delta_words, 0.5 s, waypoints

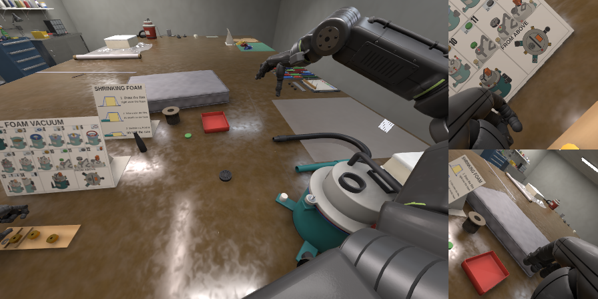R 143 179 502, -14 97 21, -53 -26 81, 81, tips 13 -10 103, 18 89 104, 3 90 105, -11 90 102, -24 88 86. L -654 504 183, 0 100 0, -2 0 -100, 17, tips 14 -19 90, 14 -60 91, 5 -36 62, -8 -34 56, -18 -32 50. Base. Head -21 43. Camera 567, 0 68 73, 100 0 0

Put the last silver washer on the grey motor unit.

R right 2 up 1 near 1 tipaway 0t500500500m500500500r500500500 L right 2 up 2 near 1 tipaway 0 open 1t500500500m500500500r500500500l500500499 B531541537
